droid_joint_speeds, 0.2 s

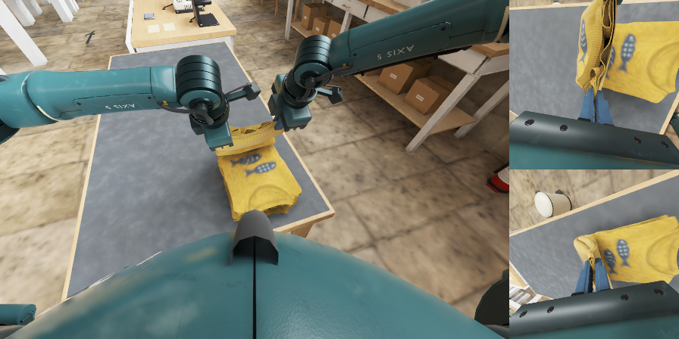R joints 117 23 -126 101 -91 46 152, 527 -60 1037, 39 17 -91, -87 -25 -42, 6. L joints 87 31 -89 114 -119 87 8, 477 79 1035, 44 0 -90, -87 -26 -42, 5. Torso joints 461. Base. Head 0 52. Camera 104 1 1382, 62 0 -79, 0 -100 0

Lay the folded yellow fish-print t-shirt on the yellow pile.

[-0.19, 0.23, 0.15, 0.38, -0.63, 0.15, 0.50, 0.96, -0.10, -0.04, -0.13, 0.25, -0.28, 0.06, 0.31, 1.00, 0.001, 0.000, 0.000, 0.00, 0.00, 0.00]
